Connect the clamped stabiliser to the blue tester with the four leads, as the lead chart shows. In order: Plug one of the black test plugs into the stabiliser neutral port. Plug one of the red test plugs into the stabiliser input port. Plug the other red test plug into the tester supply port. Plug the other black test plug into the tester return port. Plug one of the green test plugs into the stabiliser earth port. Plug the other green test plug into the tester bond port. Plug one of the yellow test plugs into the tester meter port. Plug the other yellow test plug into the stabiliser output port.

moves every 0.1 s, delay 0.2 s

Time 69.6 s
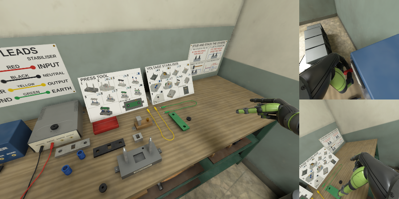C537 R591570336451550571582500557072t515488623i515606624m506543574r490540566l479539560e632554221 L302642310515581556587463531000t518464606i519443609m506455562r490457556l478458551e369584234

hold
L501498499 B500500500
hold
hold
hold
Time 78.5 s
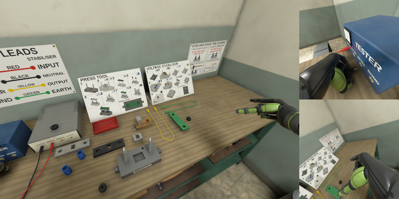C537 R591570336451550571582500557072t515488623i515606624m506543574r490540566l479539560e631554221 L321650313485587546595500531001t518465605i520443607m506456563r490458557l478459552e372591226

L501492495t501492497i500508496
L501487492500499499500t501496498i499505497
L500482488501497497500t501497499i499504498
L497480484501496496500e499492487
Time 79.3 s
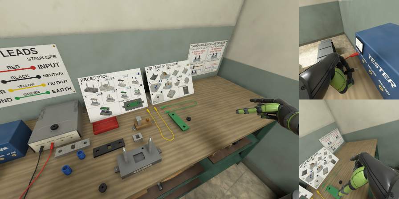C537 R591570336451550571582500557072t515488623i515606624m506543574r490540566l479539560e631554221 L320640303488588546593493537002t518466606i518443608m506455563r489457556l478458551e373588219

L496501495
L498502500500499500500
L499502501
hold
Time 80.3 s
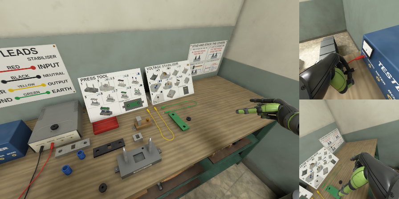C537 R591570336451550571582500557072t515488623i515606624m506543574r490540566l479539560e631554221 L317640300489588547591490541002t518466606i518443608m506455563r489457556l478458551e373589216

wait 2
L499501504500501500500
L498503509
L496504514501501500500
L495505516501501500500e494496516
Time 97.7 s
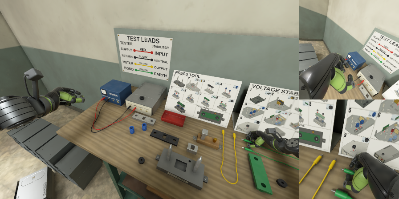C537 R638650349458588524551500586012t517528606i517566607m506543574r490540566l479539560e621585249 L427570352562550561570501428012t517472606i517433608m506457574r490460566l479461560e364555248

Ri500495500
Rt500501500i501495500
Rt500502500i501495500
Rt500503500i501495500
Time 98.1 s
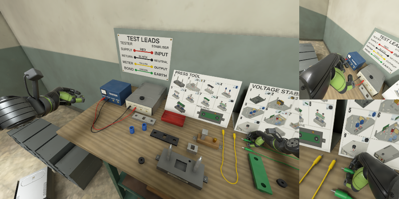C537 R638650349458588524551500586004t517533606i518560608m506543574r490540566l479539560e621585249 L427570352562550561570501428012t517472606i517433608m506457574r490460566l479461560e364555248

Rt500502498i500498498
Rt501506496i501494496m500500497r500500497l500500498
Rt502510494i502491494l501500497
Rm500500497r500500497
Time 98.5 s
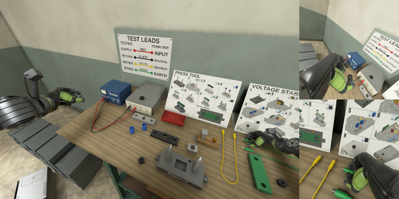C537 R638650349458588524551500586002t517533606i519557608m506543574r490540566l479539560e621585249 L427570352562550561570501428012t517472606i517433608m506457574r490460566l479461560e364555248

R499499499t501510496i501490495m500500497r500500497l501501497
R499500499i501490495m500500497r500500497
Rt500507497i501492497m500500497r500500497l500500498
Rt501507497i501493497m500500497r500500497l500500498
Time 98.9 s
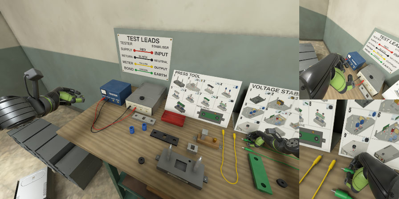C537 R638650349458588524551500586000t518535606i519557607m506543569r490540562l479540556e621585249 L427570352562550561570501428012t517472606i517433608m506457574r490460566l479461560e364555248

R500500499m500500497l500500498
Rm500500497r500501498l500501498
Rt501508496i502492495l500501498
Rt501510496i502491495m500501498r500501498
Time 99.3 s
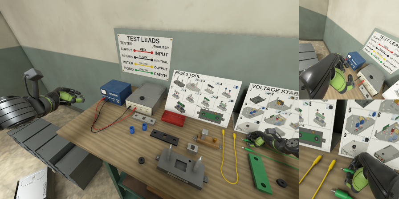C537 R638650349458588524551500586000t518534606i519557608m507543566r490540558l479540553e621585249 L427570352562550561570501428012t517472606i517433608m506457574r490460566l479461560e364555248

Rt501510495i502490495r499501499l500501499
Rm500501499r499501499
R500499499m500501499r499501499
R500497499
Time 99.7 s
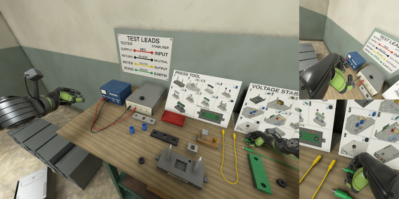C537 R638650349458588524551500586001t518535606i519556607m507544563r490541557l478541551e621585249 L427570352562550561570501428012t517472606i517433608m506457574r490460566l479461560e364555248

R500494499
R500487498501500501500
R499478497502500502500t501507497i501493496r500501499
R500468496502500504500t501504498i500496497
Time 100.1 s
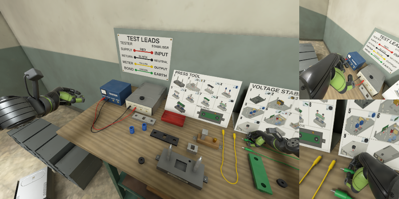C537 R638649349458588524551500586001t518534606i519556608m506545562r490542556l478541551e621584248 L427570352562550561570501428012t517472606i517433608m506457574r490460566l479461560e364555248

R501458495503500506500i500496498
R501454495504500507500r500501500
R501457495504500506500
R501465496503499505500i501495497
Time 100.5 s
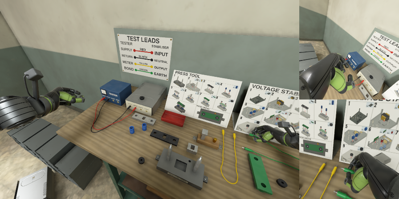C537 R638634348453583528551500586002t518534606i518557608m506545562r490543556l478541551e625579244 L427570352562550561570501428012t517472606i517433608m506457574r490460566l479461560e364555248

R500475497502499504500
R499485498
R500493499501500501500
hold
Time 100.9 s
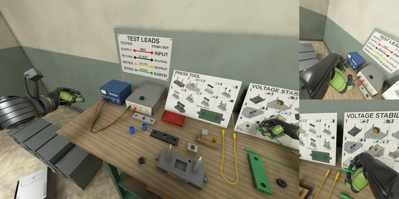C537 R638621347447579531550500587002t518534606i518557608m506545562r490543556l478541551e627574240 L427570352562550561570501428012t517472606i517433608m506457574r490460566l479461560e364555248

hold
hold
R499493498501500502500
R500486497503500505500
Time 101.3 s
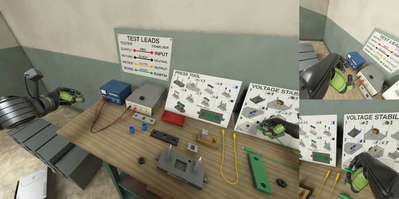C537 R638620347446578531550500587002t518534606i518557608m506545562r490543556l478541551e627574239 L427570352562550561570501428012t517472606i517433608m506457574r490460566l479461560e364555248

R501476496505500509500
R501466495507500513500
R502456494509501517500e503491491
R502450494511500519500e503491493
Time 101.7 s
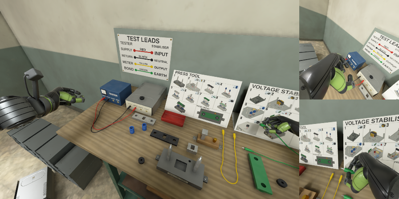C537 R638612346439571536550500586002t518534606i518557608m506545562r490543556l478541551e628573238 L427570352562550561570501428012t517472606i517433608m506457574r490460566l479461560e364555248

R502446494512500520500
R501447494511500520500t500505498i501494497
R501446493510500519500t500506497i501493496
R500446494510500518500e500502496
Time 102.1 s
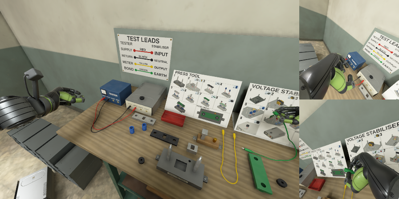C537 R639589344423544546551500586002t518534606i518557608m506545562r490543556l478541551e629569234 L427570352562550561570501428012t517472606i517433608m506457574r490460566l479461560e364555248

R500445494510500516500t501507497e499507499
R500447494508500514500i501492496e498511504
R500444494507500512500t501508497e498507505
R500444494506500511500i502491495e500498505
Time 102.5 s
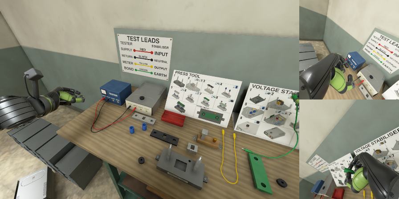C537 R639565342415516550551500586002t517534606i519557607m506545562r490543556l478541551e629570233 L427570352562550561570501428012t517472606i517433608m506457574r490460566l479461560e364555248

R500441494506500510500
R500441493506500509500
R500442493506500508500
R500443494505500508500
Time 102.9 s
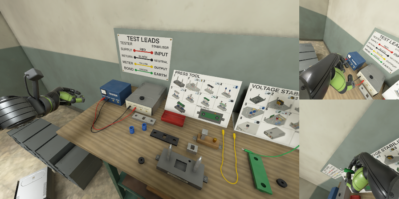C537 R639540340414497551551500586001t517534606i519556607m506545562r490543556l478541551e629569235 L427570352562550561570501428012t517472606i517433608m506457574r490460566l479461560e364555248

R498442495505500508500t502507497i501493496
R497442494504501508500t502506497i501494497
R495443493503501506500t501504498i500496498
R494441492503500505500i500495497
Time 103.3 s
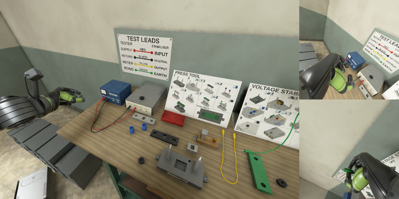C537 R639514338415483550551500586002t518534606i519556607m506545562r490543556l478541551e629565240 L427570352562550561570501428012t517472606i517433608m506457574r490460566l479461560e364555248

R492441493503500504500t501505498
R489441492503501503500t501506498i501494497e495473516
R486441491502501502500t501506497
R484442491
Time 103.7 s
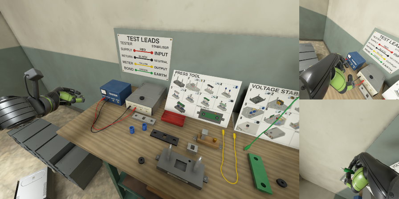C537 R636489335416475549550500586002t518534606i519557607m506545562r490543556l478541551e627556248 L427570352562550561570501428012t517472606i517433608m506457574r490460566l479461560e364555248

R479446490
R475450488
R469460486501501501500t501508497i501493496
R462471483
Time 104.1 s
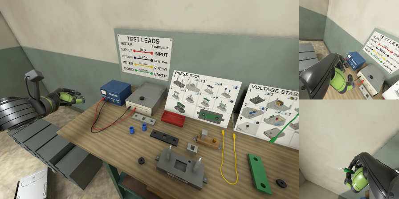C537 R629466332417473549551500586002t518534606i519557608m506545562r490543556l478541551e624543255 L427571352562550561570501428012t517472606i517433608m506457574r490460566l479461560e364555248

R455484480i502492496e505504489
R450493478500500500500e507508485
R447498477e507507485
R445499477t501509496i501491495
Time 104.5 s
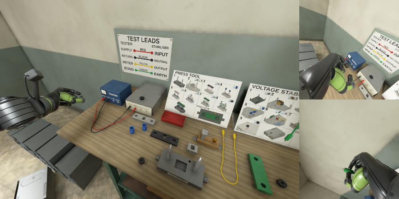C537 R611455325418472549552500586001t518534606i519557608m506545562r490543556l478541551e623538254 L427570352562550561570501428012t517472606i517433608m506457574r490460566l479461560e364555248

R445500478t502510495i501490494
R446500478t502511495i501489494
R452500479t502510496i501490495
R461499482t501506497i501494497
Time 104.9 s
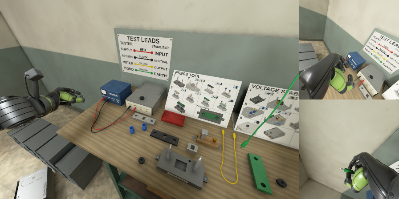C537 R587454315418472549552500586001t518534606i519556608m506545562r490543556l478541551e626541249 L427570352562550561570501428012t517472606i517433608m506457574r490460566l479461560e364555248

R473499487t501505498i501495497
R484499492
R493499496
R498499498
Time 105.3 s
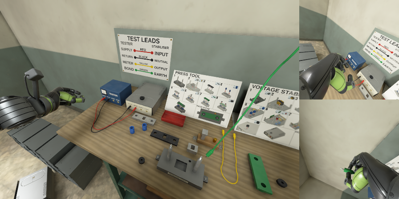C537 R572454309418472549551500586002t518534606i519556608m506545562r490543556l478541551e625538250 L427570352562550561570501428012t517472606i517433608m506457574r490460566l479461560e364555248

hold
hold
hold
hold
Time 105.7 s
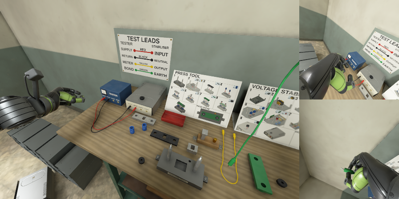C537 R571454309417472549551500586002t518534607i519556608m507545562r490543556l478541551e625538250 L427570352562550561570501428012t517472606i517433608m506457574r490460566l479461560e364555248

R501499498
hold
hold
R500499498
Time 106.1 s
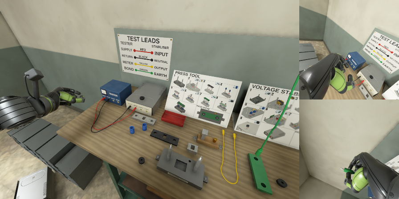C537 R571454309417472549551500586002t518534607i519556608m507545562r490543556l478541551e625538250 L427570352562550561570501428012t517472606i517433608m506457574r490460566l479461560e364555248

hold
hold
B501502501
B502508502
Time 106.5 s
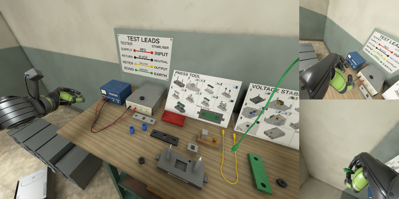C537 R571454309417472549551500586002t518534607i519556608m506545562r490543556l478541551e625538250 L427570352562550561570501428012t517472606i517433608m506457574r490460566l479461560e364555248

B504516504
B506524505
B507531507
R493498501 B509538509
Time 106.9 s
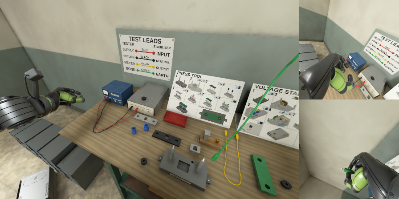C537 R571455309417472549551500586002t518534607i519556608m507545562r490543556l478541551e624538250 L426570352562550561570501428012t517472606i517433608m506457574r490460566l479461560e363555249

B511544511
B512550512
B513554513
B514558514
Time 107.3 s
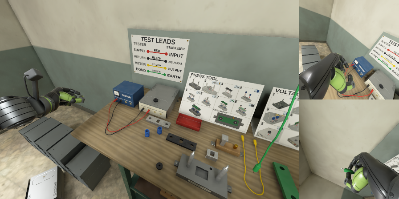C537 R571454309417472549551500586002t518534607i519556608m506545562r490543556l478541551e627538249 L426570352562550561570501428012t517472606i517433608m506457574r490460566l479461560e366555248

B514560515
B514562516
B515563516
B515563515
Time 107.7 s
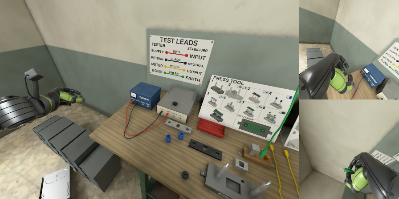C537 R571454309417472549551500586002t518534607i519556608m507545562r490543556l478541551e625538250 L427570352562550561570501428012t517472606i517433608m506457574r490460566l479461560e364555248

B514561514
B514560514
B514557514
B513553513
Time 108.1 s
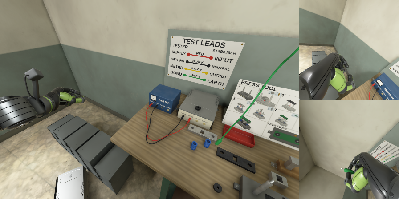C537 R571454309417473549551500586002t518534607i519556608m507545562r490543556l478541551e629538248 L427570352562550561570501428012t517472606i517433608m506457574r490460566l479461560e368555248

B511548512
B510541510
B509535509
B507528507
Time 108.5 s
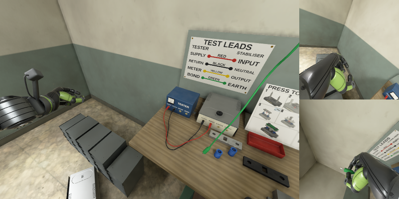C537 R571454309417473549551500586002t518534607i519556608m506545562r490543556l478541551e628538248 L427571352562550561570500428012t517472606i517433608m506457574r490460566l479461560e367555248

B505522505
B503513503
B501506502
hold
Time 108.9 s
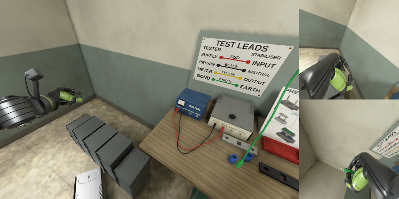C537 R572454309417473549551500586002t518534607i519556608m507545562r490543556l478541551e627538249 L427570352562550561570501428012t517472606i517433608m506457574r490460566l479461560e366555248

hold
hold
hold
hold
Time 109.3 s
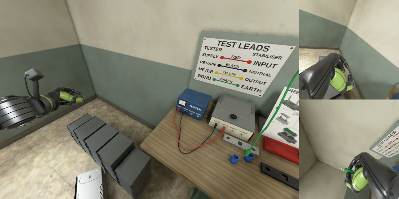C537 R571454309417472549551500586002t518534607i519556608m507545562r490543556l478541551e624538250 L427570352562550561570501428012t517472606i517433608m506457574r490460566l479461560e363555249

hold
hold
hold
hold
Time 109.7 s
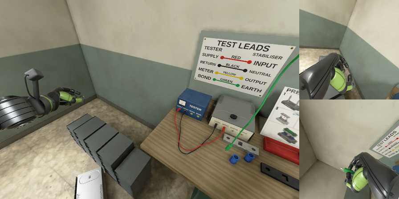C537 R571454309417473549551500586002t518534607i519556608m507545562r490543556l478541551e625538250 L427570352562550561570501428012t517472606i517433608m506457574r490460566l479461560e364555248

hold
hold
hold
hold
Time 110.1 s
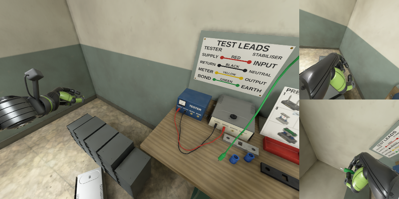C537 R571454309417472549551500586002t518534607i519556608m507545562r490543556l478541551e625538250 L427570352562550561570501428012t517472606i517433608m506457574r490460566l479461560e364555248

hold
hold
hold
R500500498
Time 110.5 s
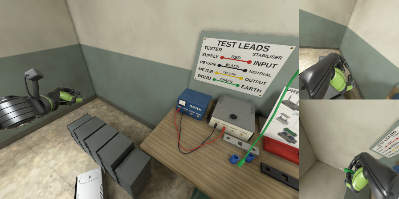C537 R571454309417472549551500586002t518534607i519556608m507545562r490543556l478541551e625538250 L427570352562550561570501428012t517472606i517433608m506457574r490460566l479461560e364555248

R500503497
R500507496
R501516495
R501527495500501500500
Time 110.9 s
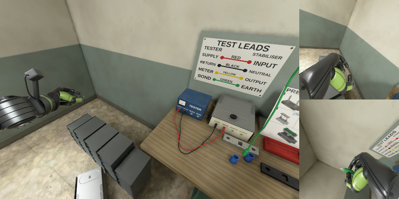C537 R571455308417472549551500586002t518534607i519556608m506545562r490543556l478541551e625538249 L427570352562550561570501428012t517472606i517433608m506457574r490460566l479461560e364555248

R501537496
R501543497
R500545498500499500500
R500544498t501507497
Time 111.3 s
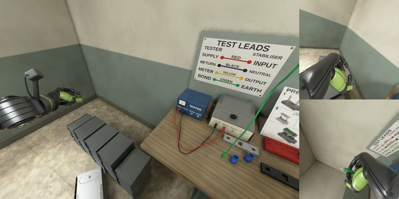C537 R571469307418472550552500585002t518534607i519556608m507545562r490543556l478541551e629546240 L427570352562550561570501428012t517472606i517433608m506457574r490460566l479461560e364555248

R499537498t501508496i501493497
R499529499t501509495i501492496
R500520500i502492496
R500514500
